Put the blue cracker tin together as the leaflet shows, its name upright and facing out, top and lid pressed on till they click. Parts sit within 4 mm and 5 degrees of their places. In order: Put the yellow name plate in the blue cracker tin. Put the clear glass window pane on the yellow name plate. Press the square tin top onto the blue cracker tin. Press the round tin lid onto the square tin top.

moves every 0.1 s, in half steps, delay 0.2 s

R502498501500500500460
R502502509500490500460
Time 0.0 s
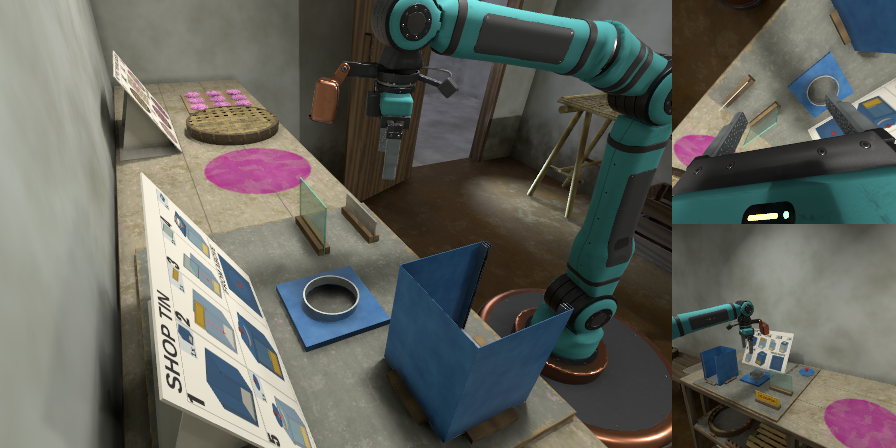C533 R526577417500600500496500400110

R500508523500474500460
R499516537500460500460
R496520547500452500460
R496522548500450500477
R498522549501448498500
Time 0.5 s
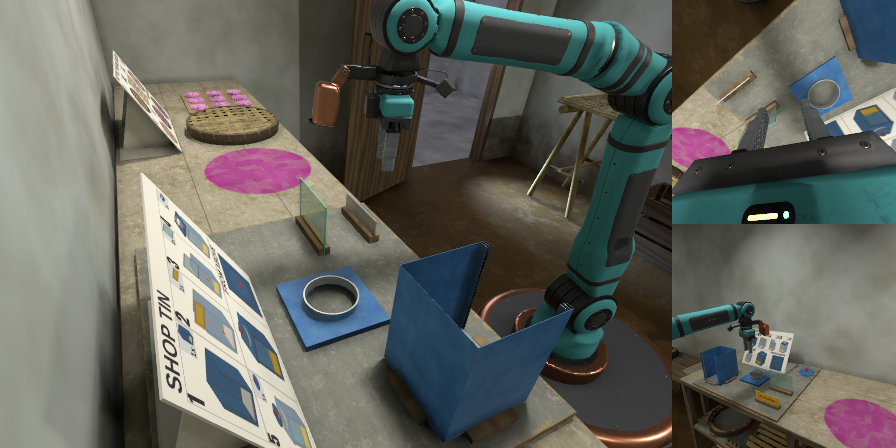C533 R526579420500600500509500400035

R498522547501448498500
R498522547501448498500
R498524547500448500500
R499524545500448500500
R500526546500448500500
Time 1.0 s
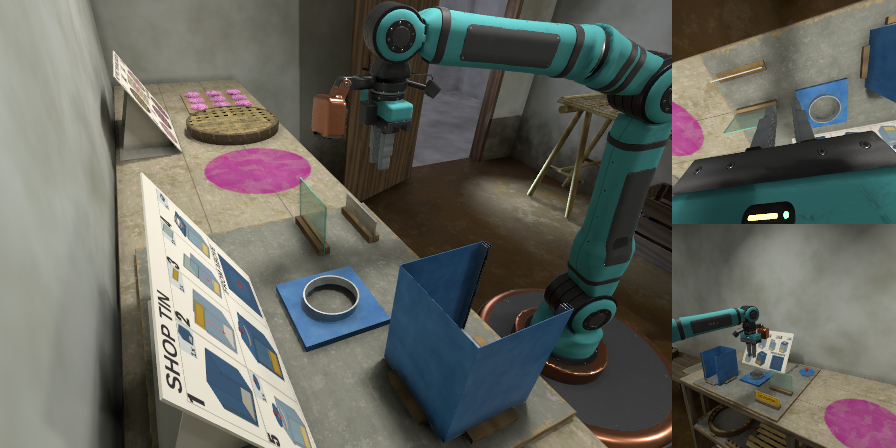C533 R525584430501600500543500410022

R501528544500448500500
R501530544500448500500
R499528543502448501500
R500530541502448501500
R500532539502448499500
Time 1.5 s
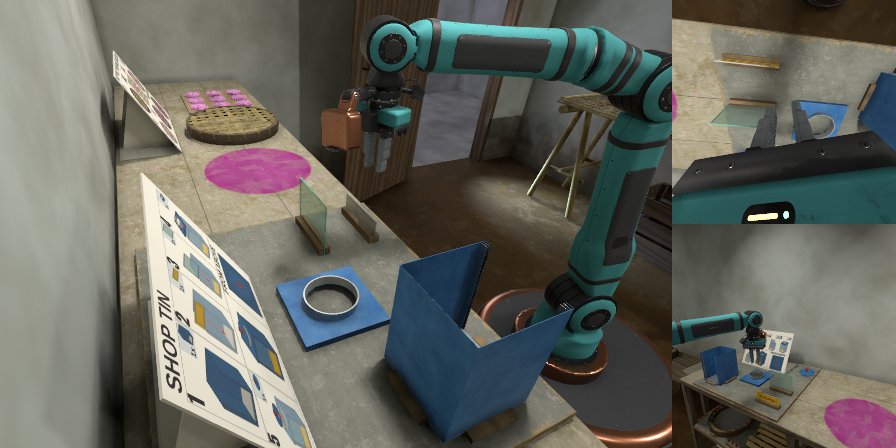C533 R524589438501600501572500431022

R500534539501448498500
R501534537501448498500
R501536535500448500500
R501536535502448501500
R502538533502448501500
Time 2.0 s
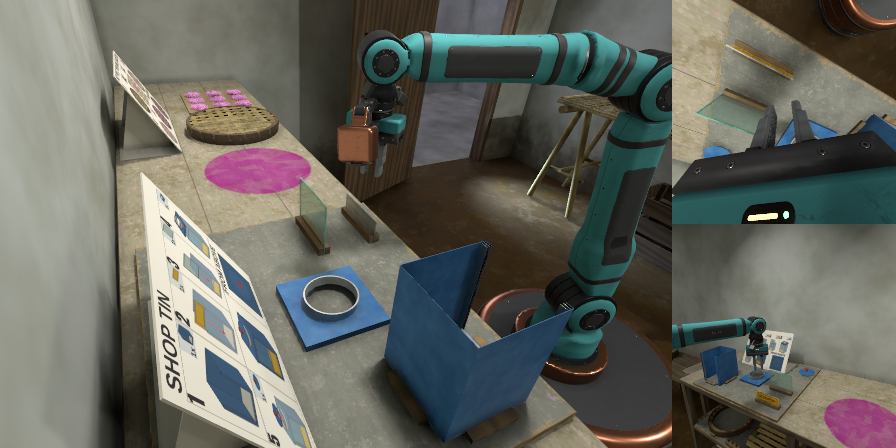C533 R524596446501600502592499460022

R500540533502448501500
R500540531500448500500
R501542529500450500500
R501542527500450500500
R502544525502448501500
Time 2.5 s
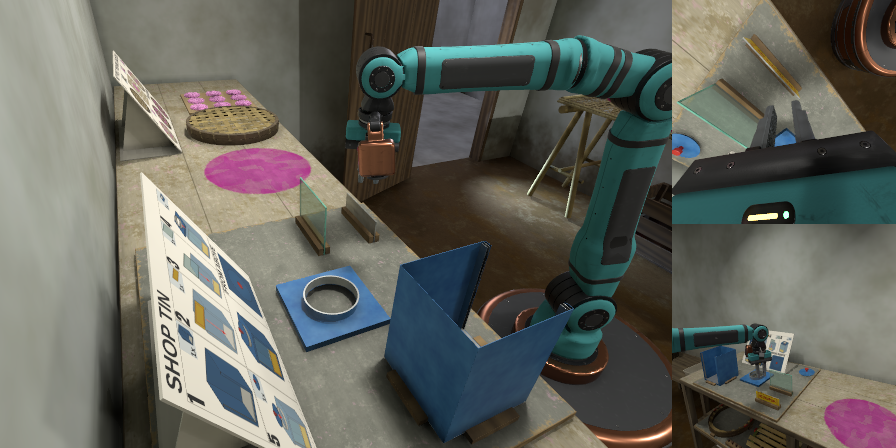C533 R523604452500600503600500495022

R500544523502448501500
R501544521502448501500
R502546517500454500500
R501548513500464500500
R502540509500478500500
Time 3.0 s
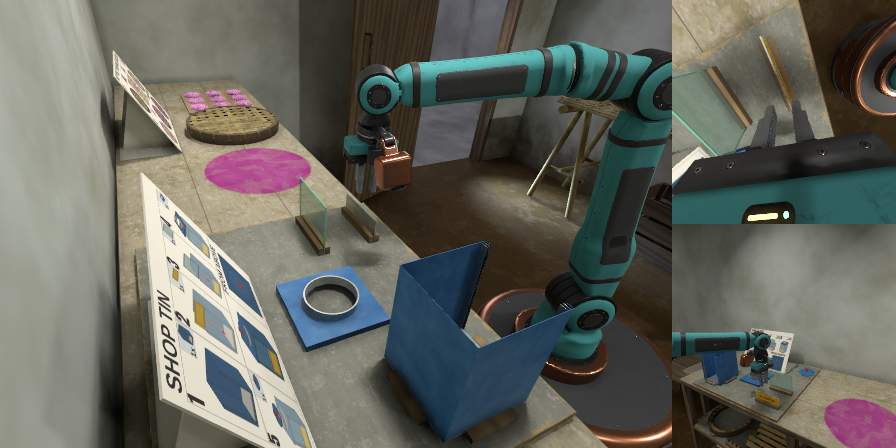C533 R523613457499600503595500530022

hold
hold
hold
hold
hold
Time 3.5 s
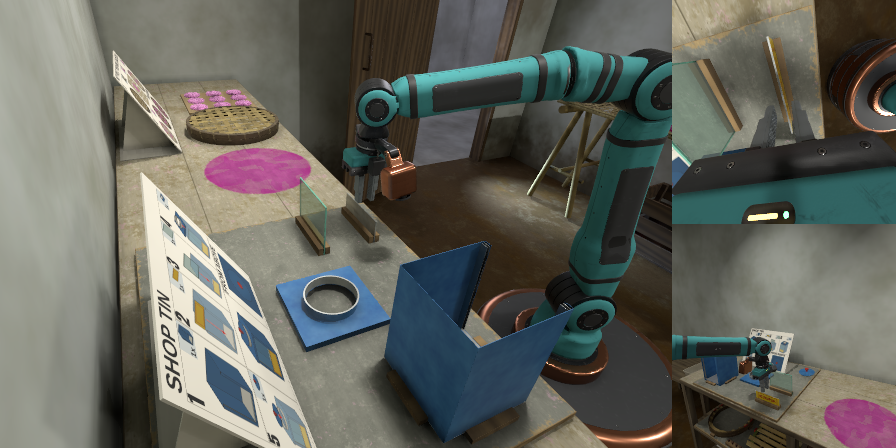C533 R523620458499600503591500542022

hold
R502496499
R504496499
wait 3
R502500501
R500518500500498500500
R500538500
R500550500
R501548498
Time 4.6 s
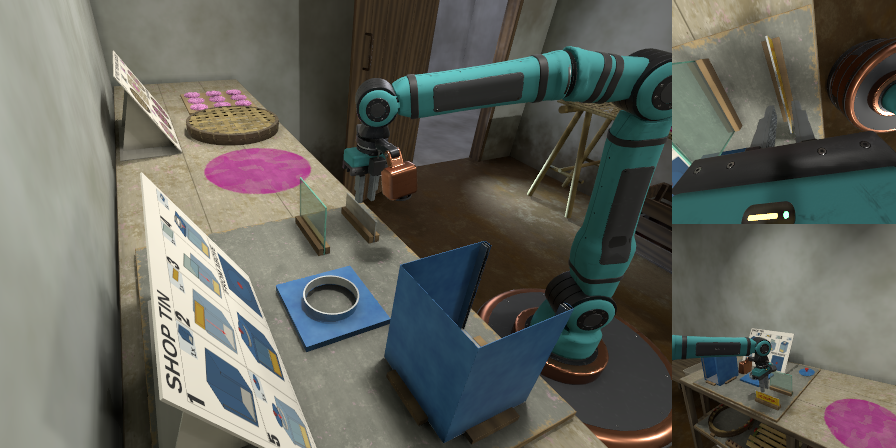C533 R523620458499600503591500542022

R502532499
R502516499
hold
R502500501499500502478
hold
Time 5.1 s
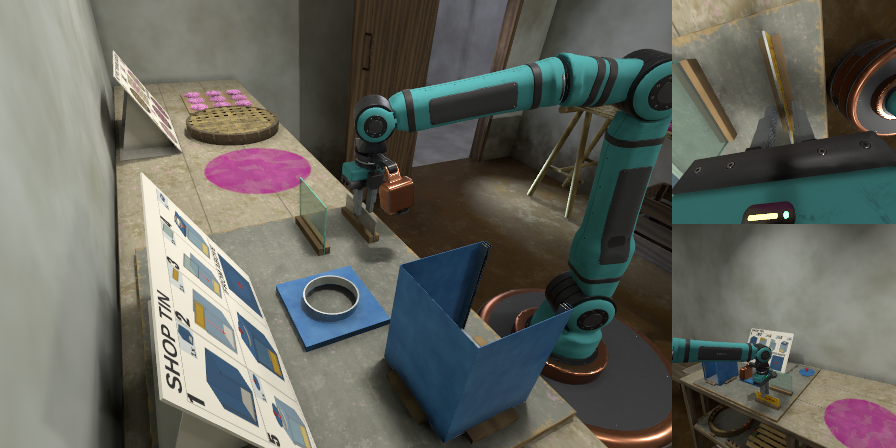C533 R523628458499600503590500543022

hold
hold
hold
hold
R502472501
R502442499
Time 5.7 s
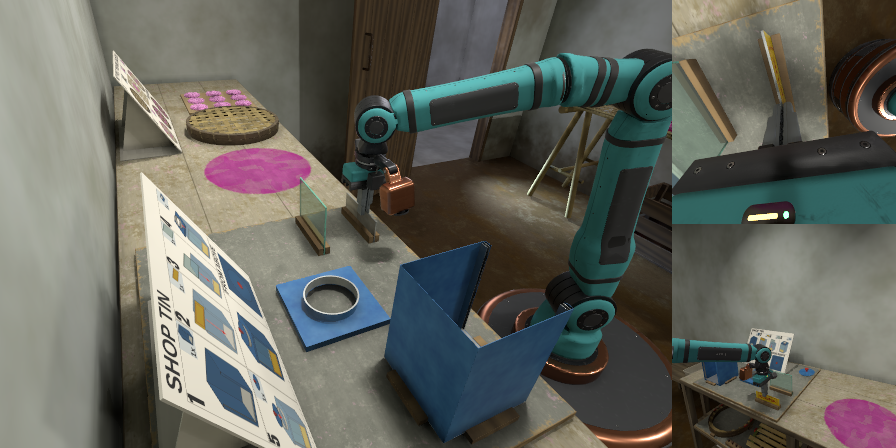C533 R523628458498600503590500543002

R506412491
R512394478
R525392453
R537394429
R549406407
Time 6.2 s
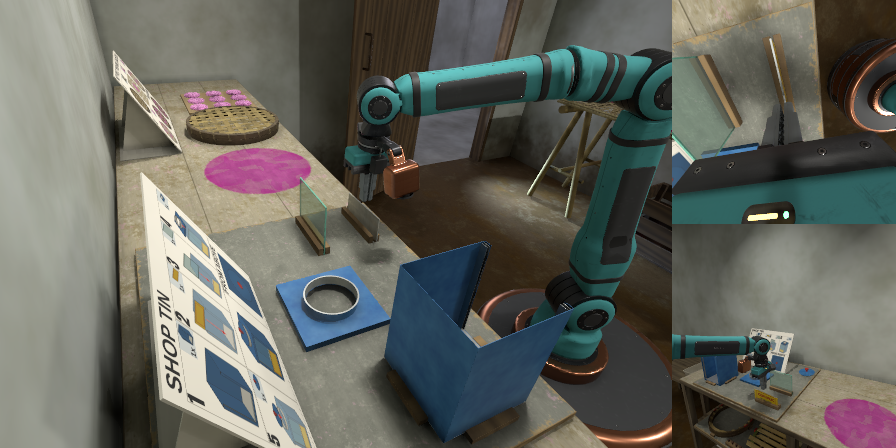C533 R524616456498600503590501543000

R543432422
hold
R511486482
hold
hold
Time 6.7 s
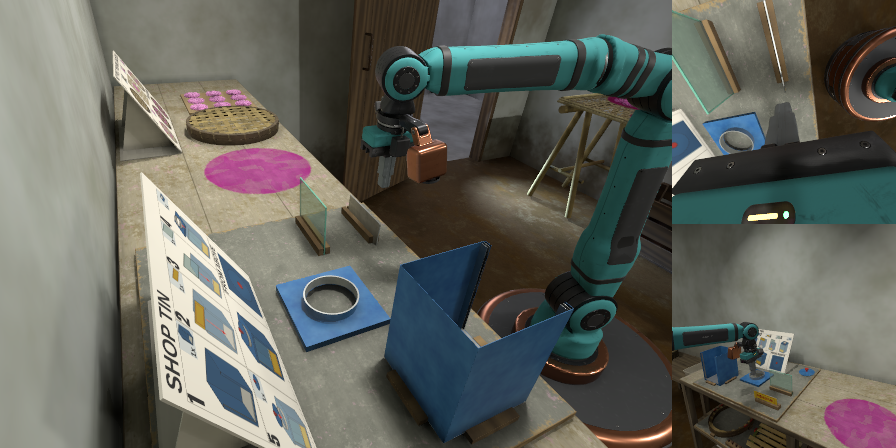C533 R531602443498600503590501543000

R496512514500500500522
R489530528
R480554546
R473570555
R473582557
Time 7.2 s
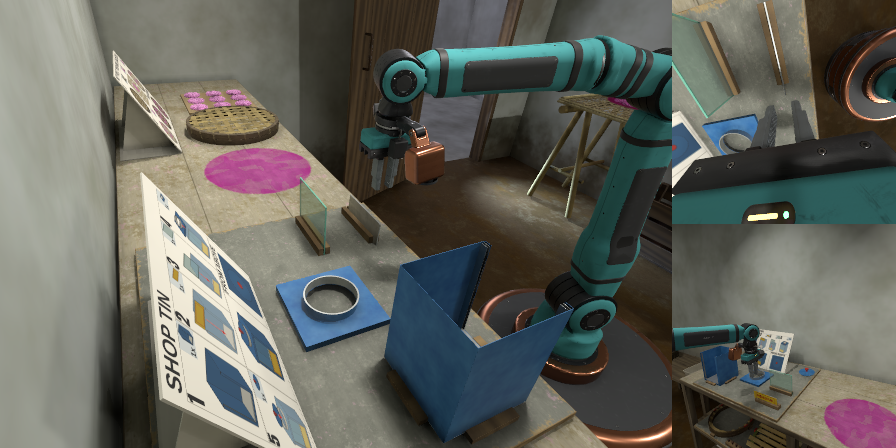C533 R530604445498600503590500543022

R476588552
R485584535
R492576521
R498564508
R499550502
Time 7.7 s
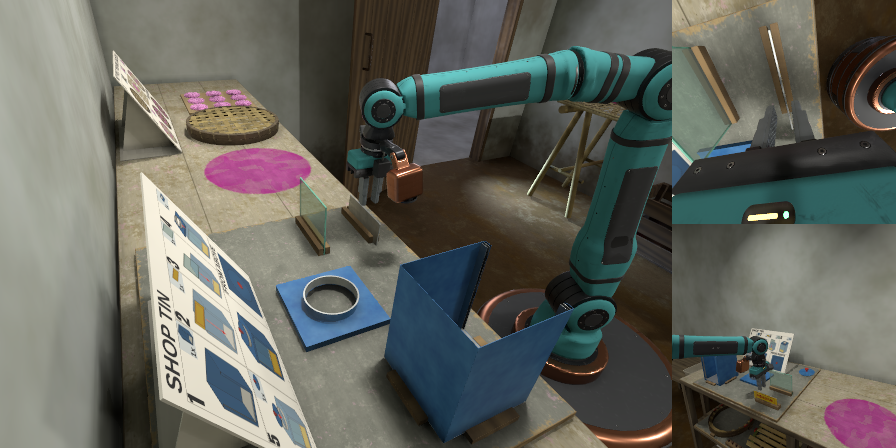C533 R525620454498600503590500543022

R500530500
R502514501
hold
R502498501500500500478
R502498501
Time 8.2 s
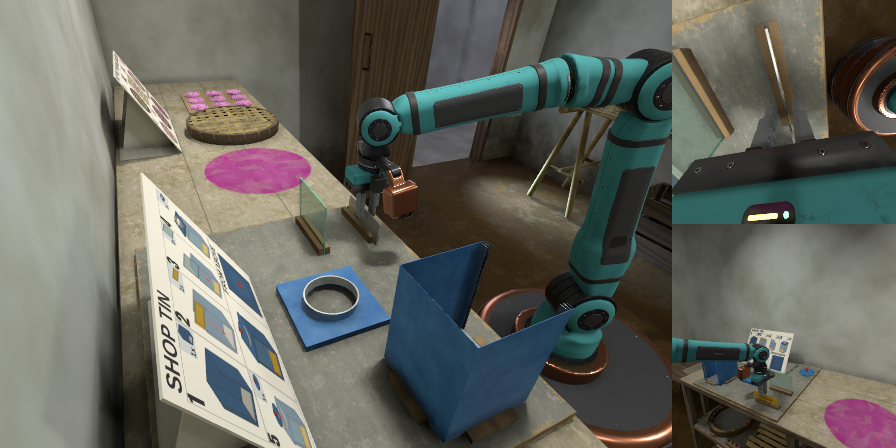C533 R524629455498600503590500543022

hold
hold
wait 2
R502472501
R502444499
R506412491
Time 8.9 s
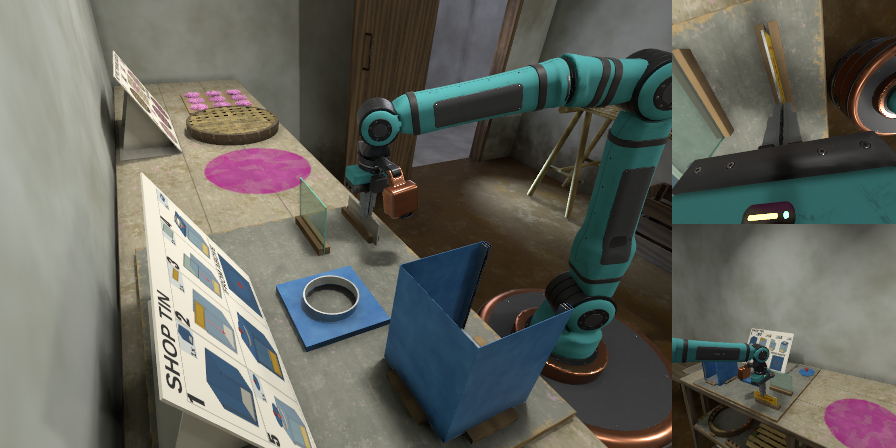C533 R524629455498600503590500543002

R513396481
R525390459
R538394435
R550404412
R560414398
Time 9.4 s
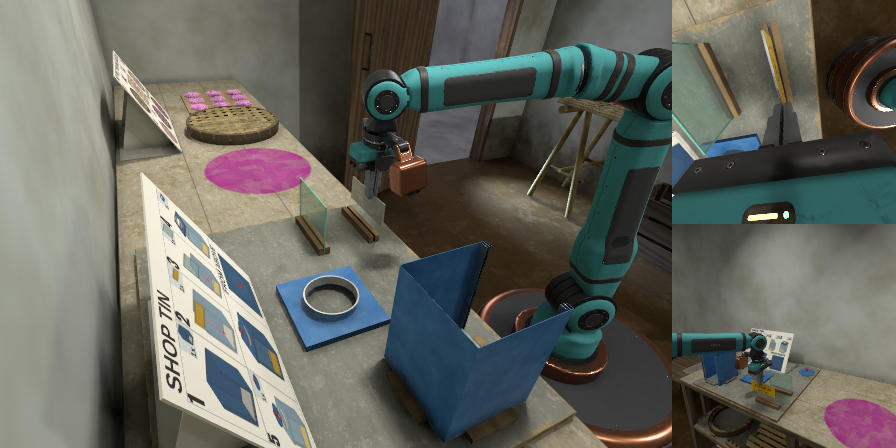C533 R526612452498600503590500543002

R564428389
R567434385
R570442382
R571448380
R573452379
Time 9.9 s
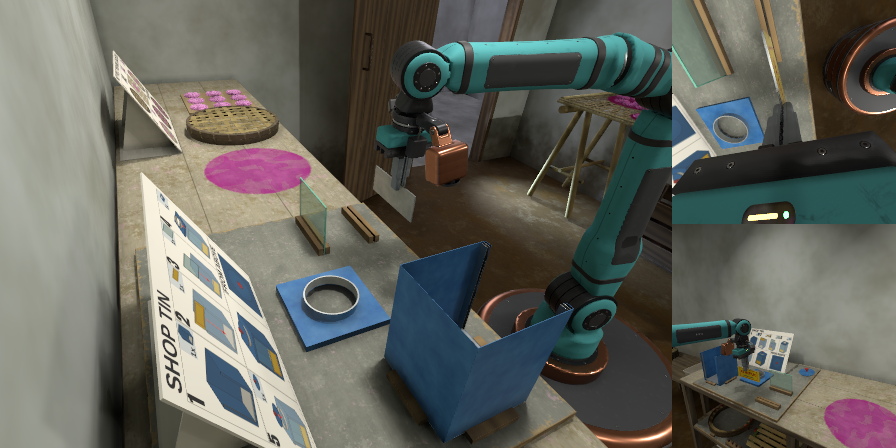C533 R538597431498600504590500543002

R571456378
R571458378
R572460376
R572462376
R570464374
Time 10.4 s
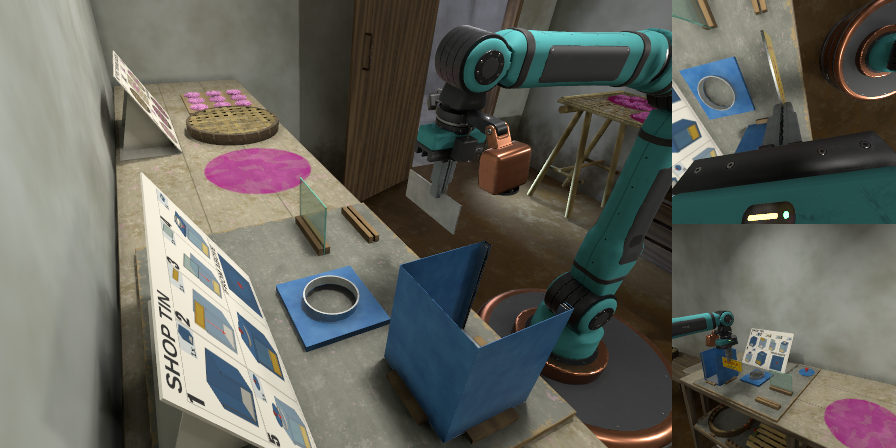C533 R552588408498600504590500543002

R568464373
R567466371
R563468372
R556470372
R546476380
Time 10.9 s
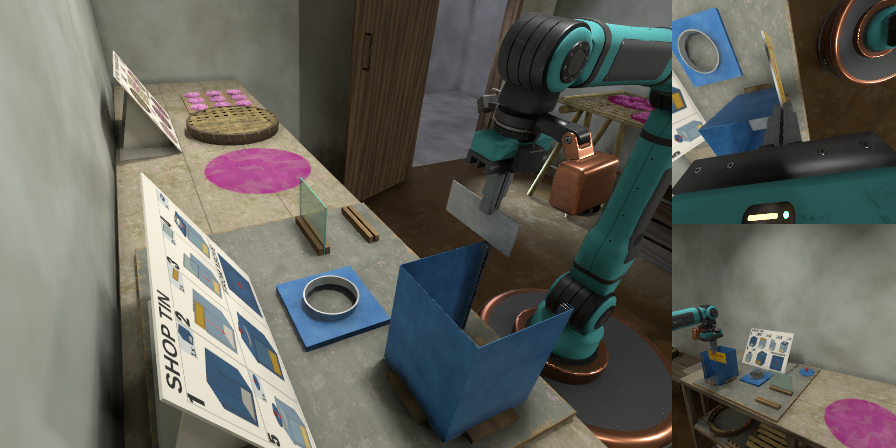C533 R566581383498600504590500543002

R537480392
R527486412
R518490432
R509496457
R506496479
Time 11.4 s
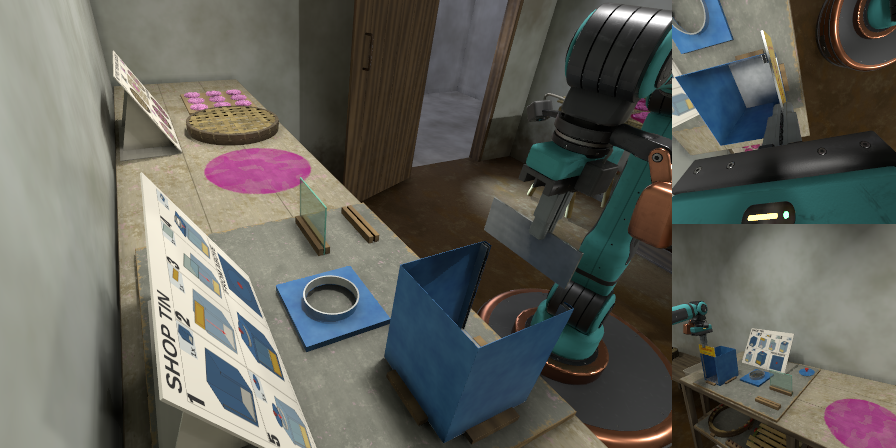C533 R574577362498600504590500543002

hold
hold
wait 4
R503498505
hold
hold
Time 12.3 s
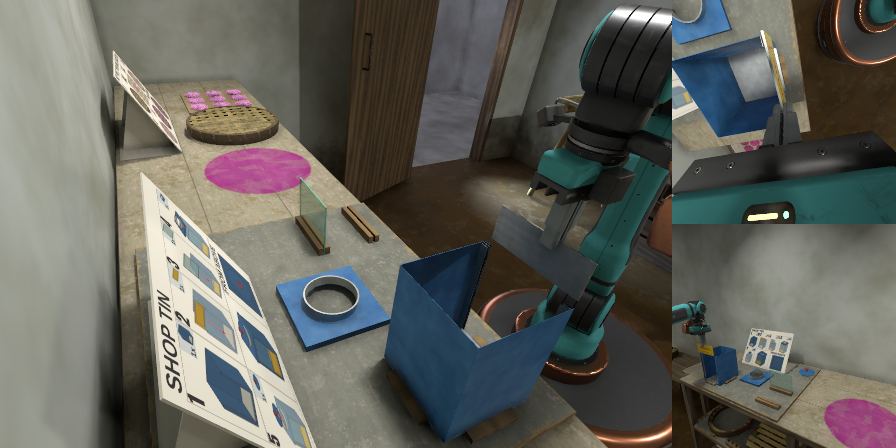C533 R574577358498600503590500543002

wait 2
R499498502
R496498499
R492498498
R490500497
R490500497
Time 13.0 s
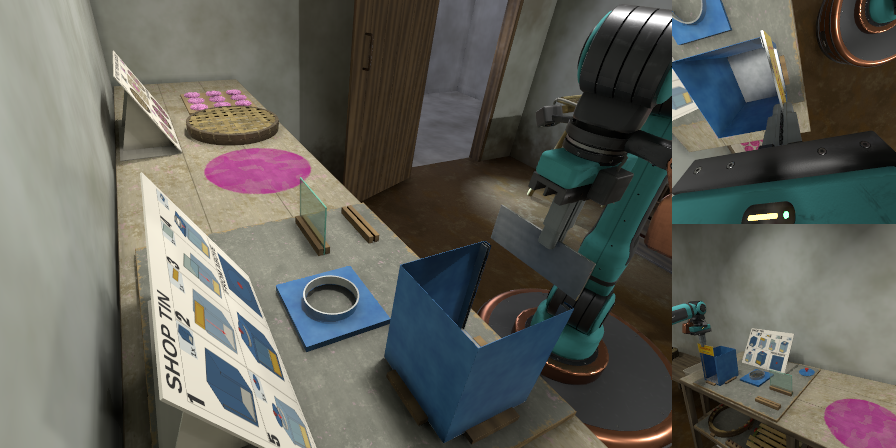C533 R574577358498600503590500543002

R490500497
R492500498
R496504499499502502500
R500506500
R502508501
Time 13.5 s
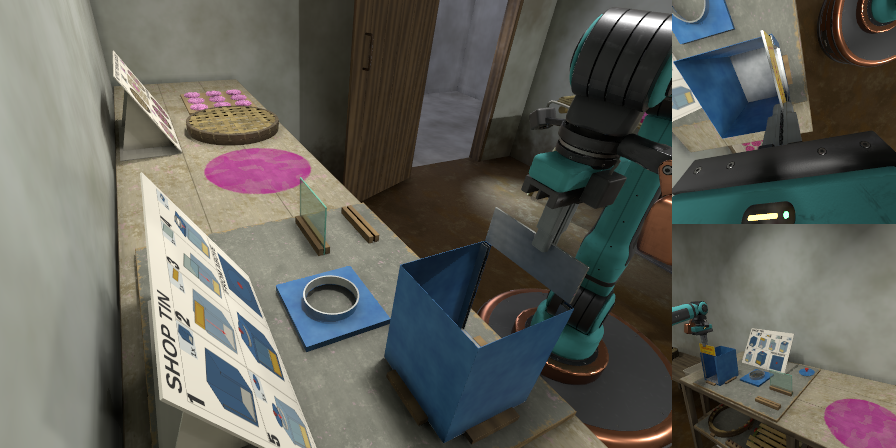C533 R572578357499600503590500543002

R504508501500500500500
R501508502
R503508503
hold
hold
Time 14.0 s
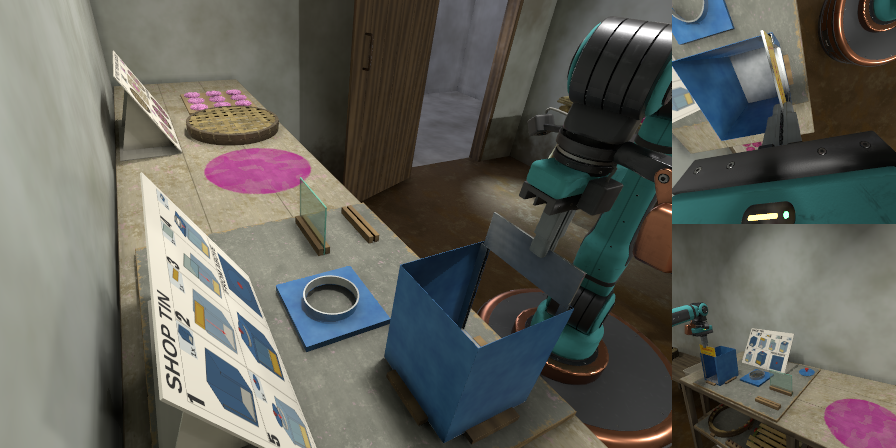C533 R572580357498600503591500542002

hold
hold
R501520502
R501546502
R501580502
R502602501
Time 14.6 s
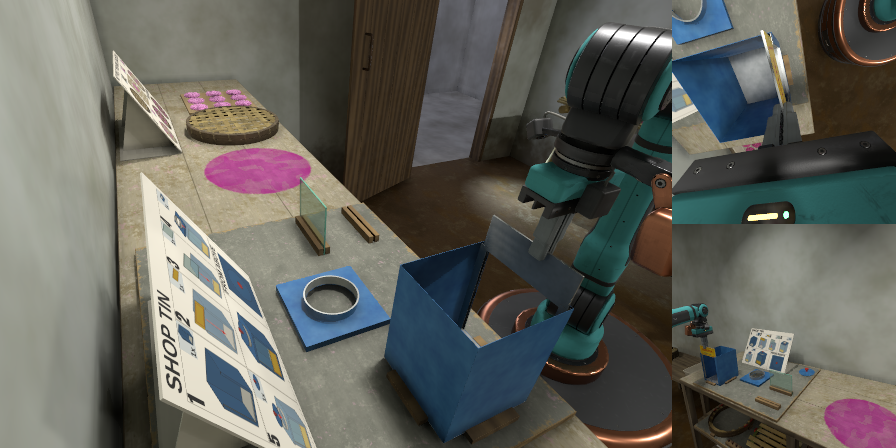C533 R572582357498600503591500542002

R502614501
R502620501
R501620502
R501618502
R501608502
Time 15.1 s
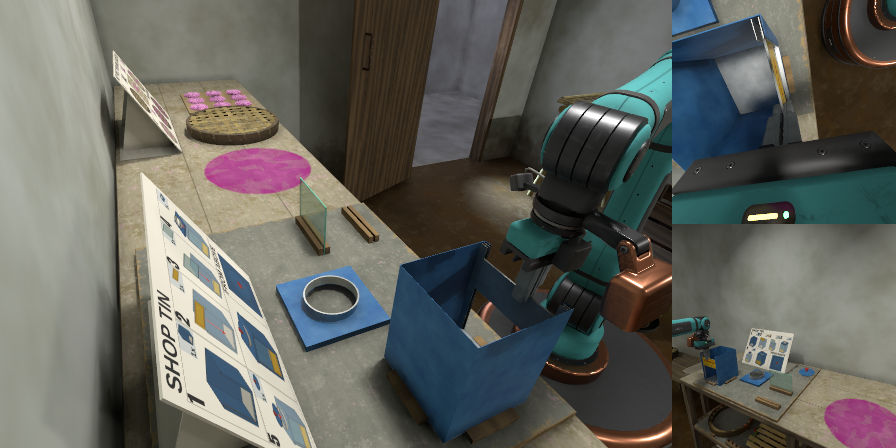C533 R572602356498600503591500542002

R503594503
R503574503
R503554503500500500520
R502530501
R502514501
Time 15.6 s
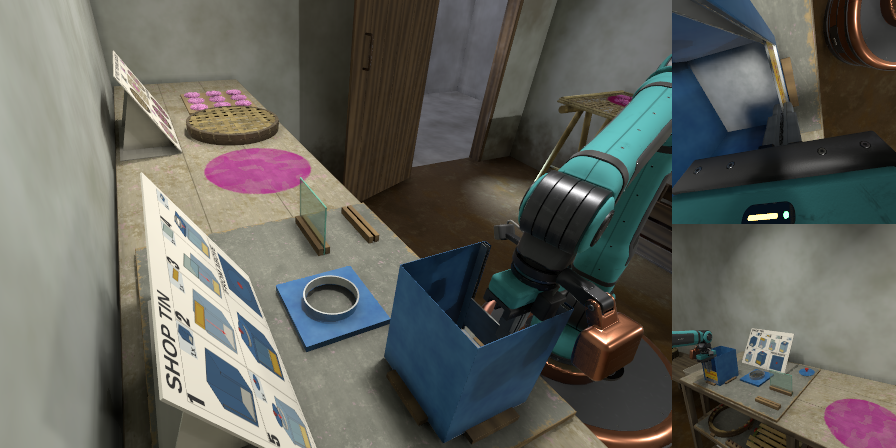C533 R572622357498600503591500542002

hold
hold
hold
R501470502
R501440502
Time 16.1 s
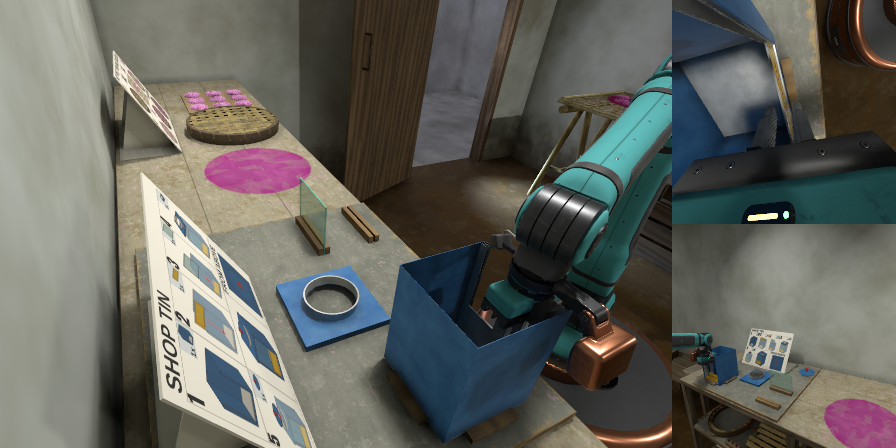C533 R572626357498600504591500542022

R501402502
R503378503
R504362501
R501356502
R501358504
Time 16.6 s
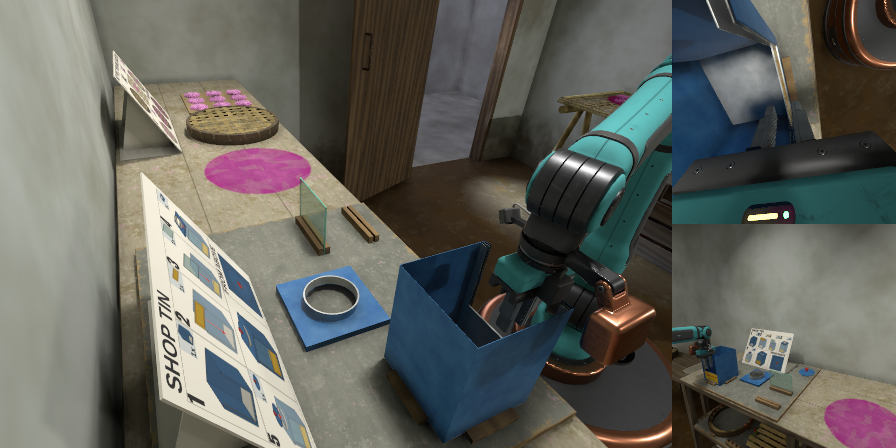C533 R572611357498600503591500542022

R496368509
R483384525502500501500
R466398543503500503500
R442416570511500505500
R424434592518500509500
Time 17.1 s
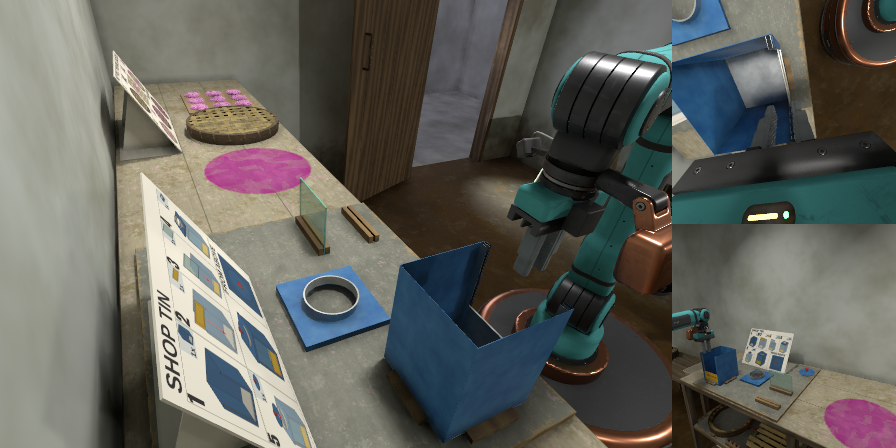C533 R570586358498600503591500542022

R412458607524500510500
R404480615526500511500
R402498621526500511500
R400512623528500511500
R402520623528500513500
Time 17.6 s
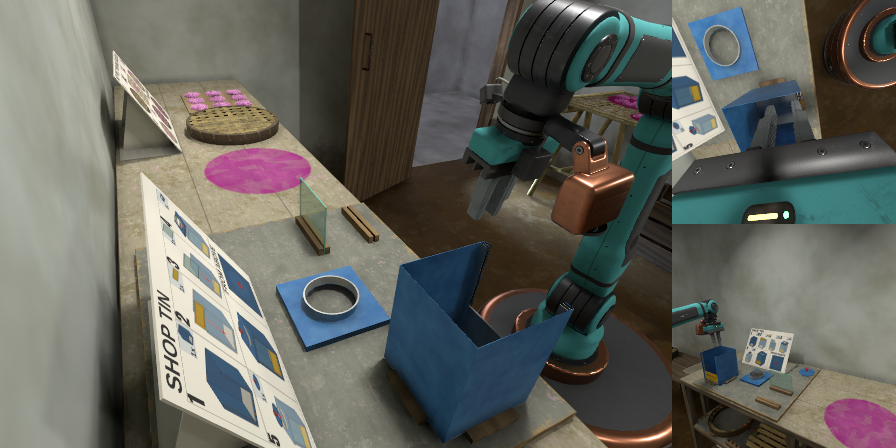C533 R554576376493599515590500543022

R404526622528500513500
R404530622528500513500
R404534622528500513500
R405538620528500513500
R405540620528500513500
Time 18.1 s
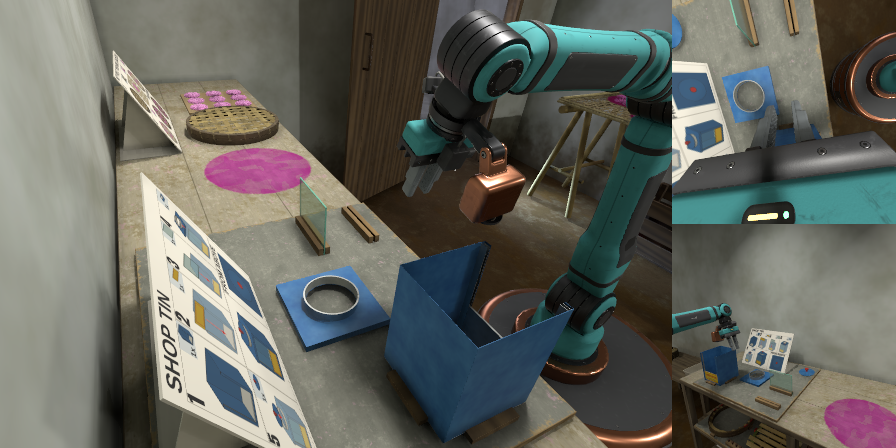C533 R535580399485594532591500542022

R407540618528500513500
R407544618528500511500
R407546618528500511500
R407546618526500513500
R408546616526500513500
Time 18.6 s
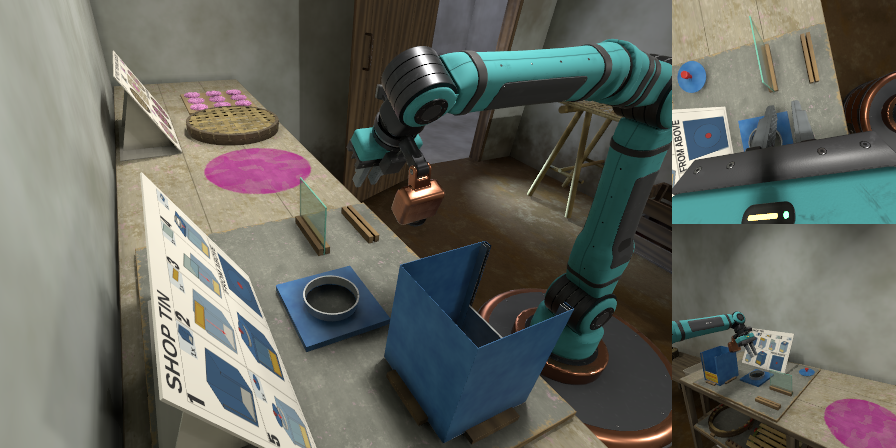C533 R516588421478585548591500542022

R411548611526500513500
R420546601524500510500
R431542589520500509500
R447536569
R462530552507498504500
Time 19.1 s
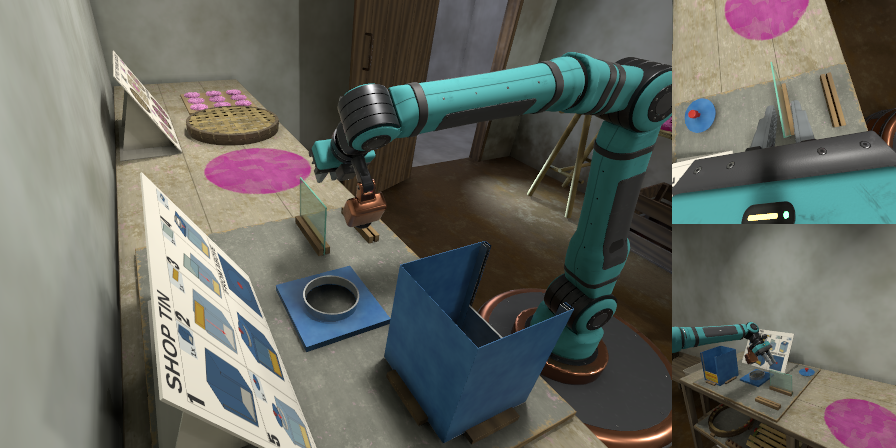C533 R498598442472574561591500542022

R477522531
R489510518
hold
hold
hold
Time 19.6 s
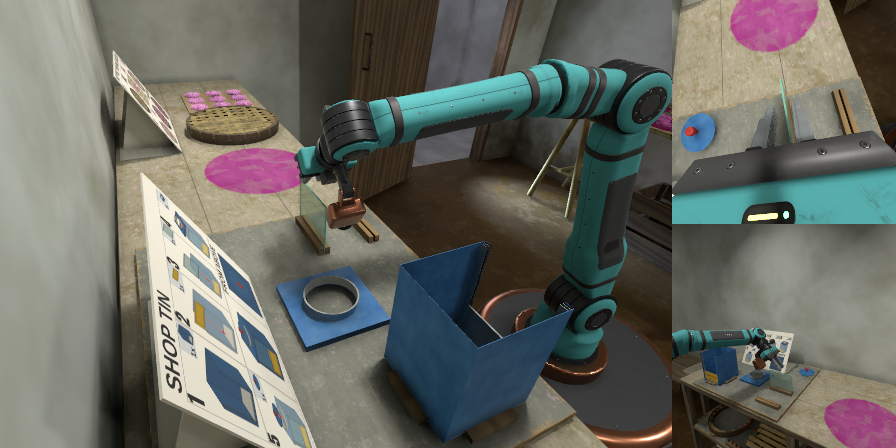C533 R491603450470571564591500542022

R502514501
R500532500
R500548500
R500554500
R502548501
R504540501
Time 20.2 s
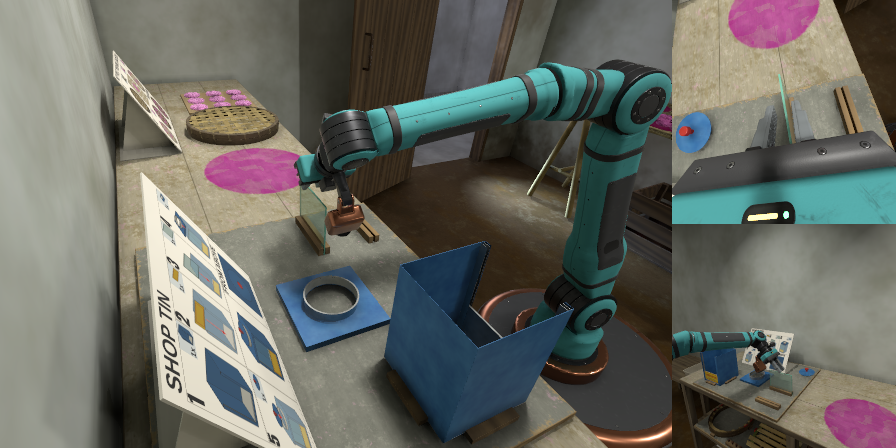C533 R491608450470571564591500542022

R502524501
hold
hold
R502500501500500500478
hold
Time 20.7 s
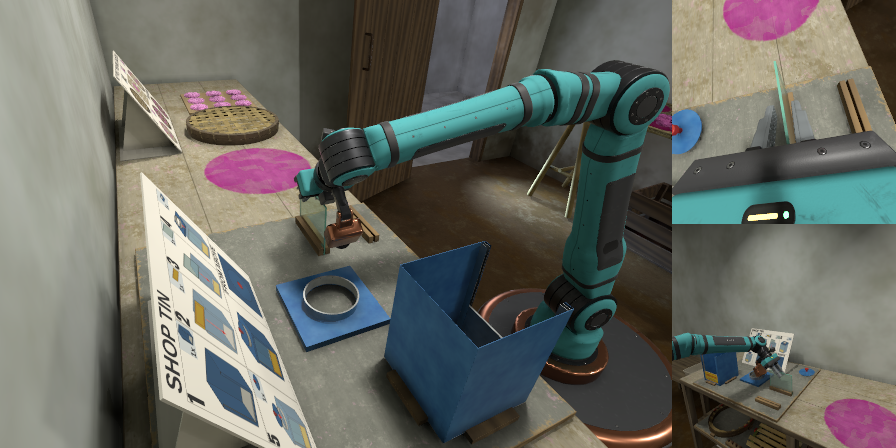C533 R491614450470571564591500542022

hold
hold
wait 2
R502472501
R504444501
R511410497
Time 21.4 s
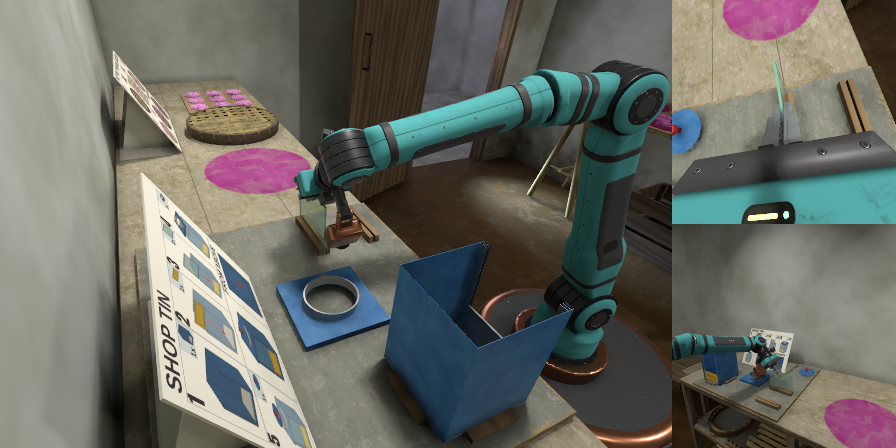C533 R491614450470571564591500542003

R523390490
R544384474
R566384461
R587396450
R600406443
